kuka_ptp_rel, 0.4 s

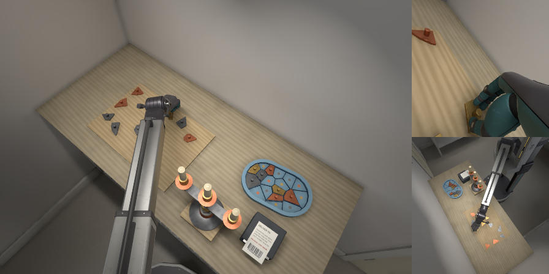R joints -49 83 299 -11 -46 19, 638 664 33, 1 1 -100, 82 57 1, 21, tips 15 30 122, 24 65 123, 7 66 123, -9 31 78, -18 32 70. Torso joints 695. Base. Camera 333 53 971, 32 37 -87, 76 -65 1

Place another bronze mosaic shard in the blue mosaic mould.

GRIP(8.3)
SET_thumb({thumb_x -0.1, thumb_y 6.4, thumb_z -1.0})
SET_index({index_x 0.0, index_y -5.1, index_z -1.0})
SET_middle({middle_x -0.4, middle_y -6.8, middle_z -0.6})
